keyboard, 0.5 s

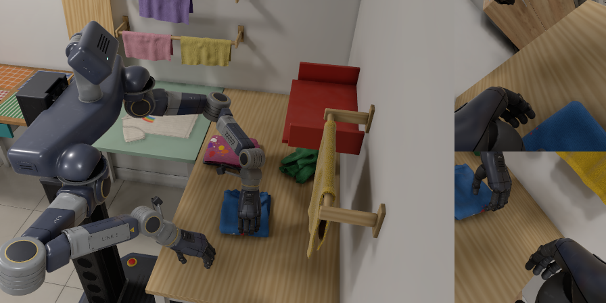R -98 1030 742, 0 100 0, 98 0 18, 46, tips 15 17 124, 21 77 126, 4 78 125, -13 78 122, -28 80 109. L 55 1130 957, 0 100 8, 10 -8 99, 46, tips 15 -17 125, 21 -77 125, 4 -77 125, -12 -78 122, -28 -79 109. Base. Camera 1982, 0 64 77, 100 0 0

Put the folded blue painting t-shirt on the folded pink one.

R> x1 L> a1 f26 s1 i2 x1
